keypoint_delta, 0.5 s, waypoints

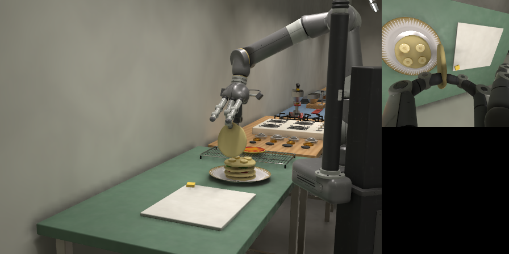R 155 296 1684, -18 94 -29, -40 -34 -85, 4, tips 0 -18 158, 30 121 161, 0 10 160, -30 121 161. Base. Camera 510, 0 17 99, 100 -1 0

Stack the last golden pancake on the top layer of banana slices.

R523541516499499494503502502t500501499i500502497m500499499r500502499 B500500500
